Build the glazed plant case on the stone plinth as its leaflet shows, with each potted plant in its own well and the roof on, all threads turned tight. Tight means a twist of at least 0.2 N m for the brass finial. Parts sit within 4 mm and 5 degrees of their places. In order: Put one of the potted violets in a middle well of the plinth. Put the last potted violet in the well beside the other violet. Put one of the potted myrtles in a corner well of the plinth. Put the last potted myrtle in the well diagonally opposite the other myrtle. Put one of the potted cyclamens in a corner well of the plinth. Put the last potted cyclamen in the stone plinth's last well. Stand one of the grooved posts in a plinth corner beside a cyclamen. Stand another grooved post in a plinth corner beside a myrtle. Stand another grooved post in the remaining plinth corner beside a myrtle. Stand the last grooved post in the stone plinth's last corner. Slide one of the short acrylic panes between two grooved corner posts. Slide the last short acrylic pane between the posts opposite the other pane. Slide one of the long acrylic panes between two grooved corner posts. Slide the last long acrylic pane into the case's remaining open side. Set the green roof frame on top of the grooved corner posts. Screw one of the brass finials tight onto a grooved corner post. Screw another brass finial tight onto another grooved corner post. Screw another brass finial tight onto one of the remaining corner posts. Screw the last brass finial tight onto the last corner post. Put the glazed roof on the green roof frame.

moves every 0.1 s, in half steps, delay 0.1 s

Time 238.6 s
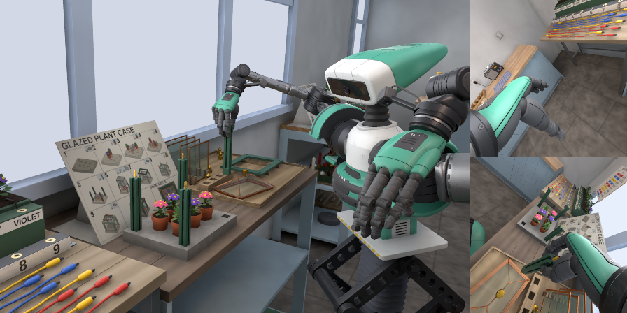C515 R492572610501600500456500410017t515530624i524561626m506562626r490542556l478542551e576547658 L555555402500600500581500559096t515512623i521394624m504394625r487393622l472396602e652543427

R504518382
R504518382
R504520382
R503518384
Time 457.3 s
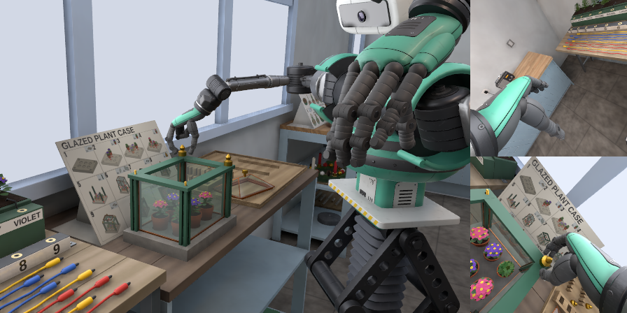C515 R458578570501600501400501503032t515523624i524570625m507571625r490540563l479539556e551524618 L534518361500600500581500558096t515512623i521394624m504394625r487393622l472396602e632503382

R500500500497402501500
R497500501497404501500r500500501l500500502
R497500501497402501500
R498500499498396499500
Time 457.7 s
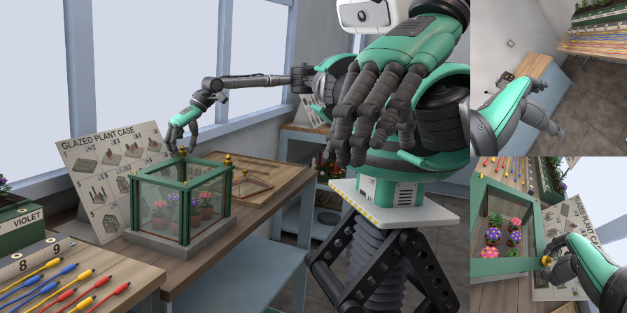C515 R458578570500600501420501440032t515523624i524570625m507571625r490540566l479539559e554524619 L534518361500600500581500558096t515512623i521394624m504394625r487393622l472396602e632503382

R500498500498392499500
R498498499498388499500e415490469 Le500500500
R498498499499384497500
R498496499499382497500
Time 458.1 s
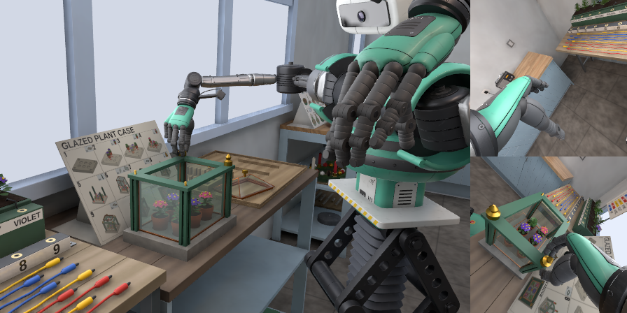C515 R458578571499600501482501402032t515523624i524570625m507571625r490540566l478539559e542523616 L534518361500600500581500558096t515512623i521394624m504394625r487393622l472396602e632503382

R502502496499382497500
R501504498499384497500
R501504498501394498500e421494435
R501504498502432496500
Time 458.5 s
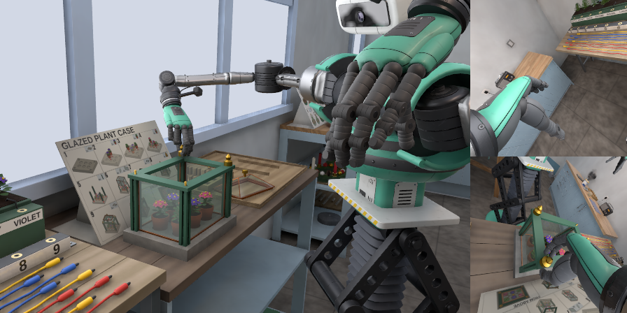C515 R458578570499600499558500419032t515523624i524570625m507571625r490540566l478539559e524522605 L534518361500600500581500558096t515512623i521394624m504394625r487393622l472396602e632503382

hold
hold
hold
hold
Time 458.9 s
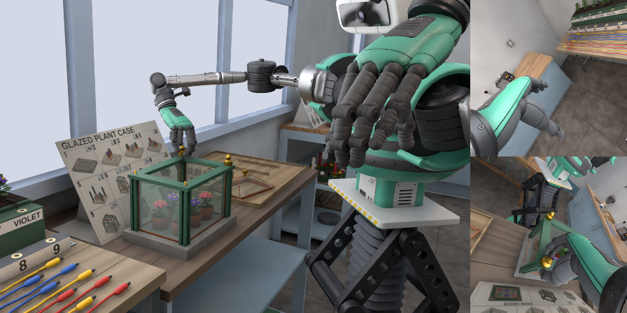C515 R458579570500600500573500432032t515523624i524570625m507571625r490540566l478539559e517521599 L534518361500600500581500558096t515512623i521394624m504394625r487393622l472396602e632503382

hold
Rt500503500i500498500m500498500
R500500500500504500500t500505500i500496500m500492500
R502500501500510500500m500494500
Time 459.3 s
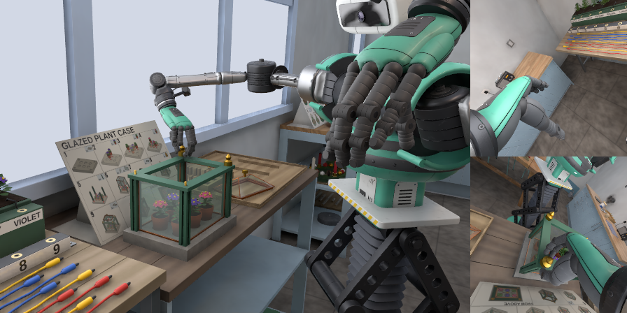C515 R458579570501600500573500432030t515524624i524569625m507569625r490540566l478539559e517521599 L534518361500600500581500558096t515512623i521394624m504394625r487393622l472396602e632503382

R502500501500520500500t500504500i500496500
R500498500499536502500t500504500i500496500m500497500
R500500500499554502500t500501500i500496500
R502500501502582501500t500503499i499500500m500499500
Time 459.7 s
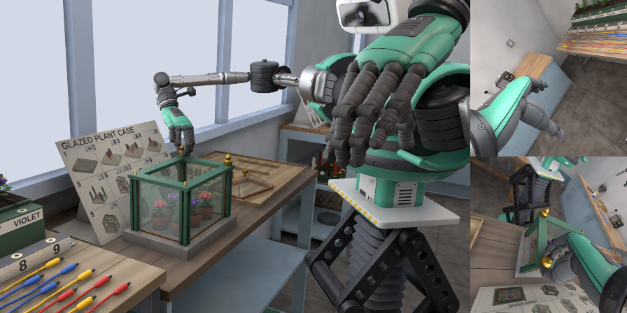C515 R458579570500600500560500420021t515528624i524564625m507564625r490540566l478539559e520522601 L534518361500600500581500558096t515512623i521394624m504394625r487393622l472396602e632503382

R501500503502608501500t501511497i499497499m499496498r500500498l500501498
R501498503499624502500t502519495i498493498m499493497r500500497l501500497
R502498501499626502500t503518494i499491497l501501497
R503498499499620502500t503517495i498489497m500492497r500500497l501501498
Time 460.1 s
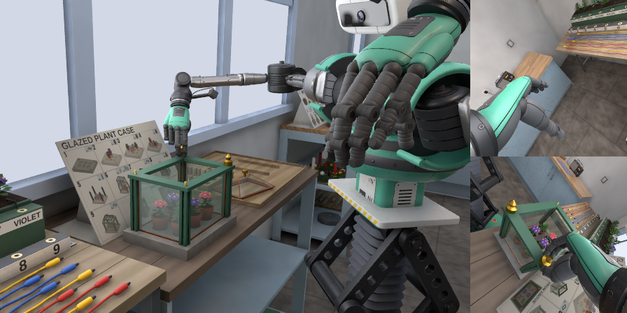C515 R458579571501600502490502401017t514532624i524564625m506562624r490540564l479539557e535523612 L534518361500600500581500558096t515512623i521394624m504394625r487393622l472396602e632503382

R501498498499614502500m500491497r500500497l500500498
R501498498498606504500l500500498
R501498498498602504500t504518494m500492497r500500497l500500498
R501498498499598502500e533506505
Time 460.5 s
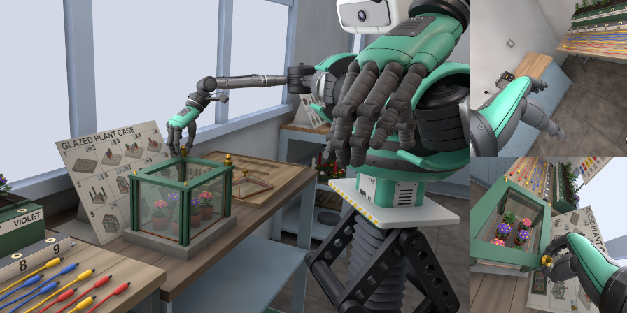C515 R458579570501600501424501435016t514531624i523564625m506561625r491540561l479540554e551524619 L534518361500600500581500558096t515512623i521394624m504394625r487393622l472396602e632503382

R501498498499596502500t504517494m500493497r499501497l500501498
R498498499502596501500
R498498499502604501500
R497498497502614501500t503517495r500501499l500501499
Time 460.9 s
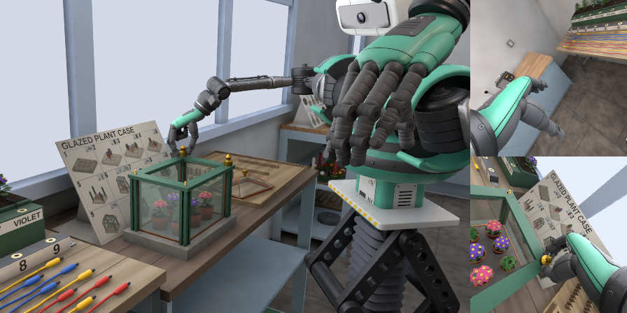C515 R459579570501600500400501496016t515531624i523564625m506561625r490541557l478541552e555524619 L534518361500600500581500558096t515512623i521394624m504394625r487393622l472396602e631504381

R498498499502622501500e410488471 Le501500498
R496498498502626501500
R497496501504628500500r500501499
R498500499504628500500
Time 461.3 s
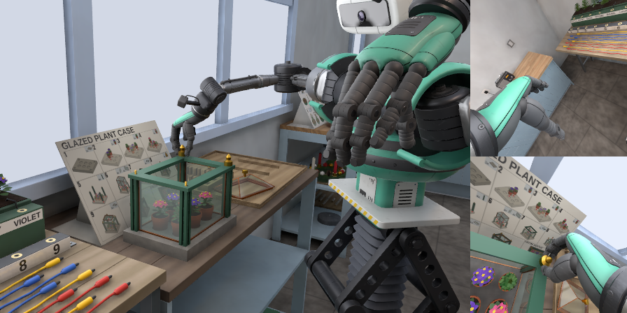C515 R458579570500600499430501572016t514531624i523563625m506561624r490542557l478542551e540523615 L534518361500600500581500558096t515512623i521394624m504394625r487393622l472396602e631504381

R499498497503600499500
R499496497503554499500t503517495i499491497m500494498
Rt503516495
hold
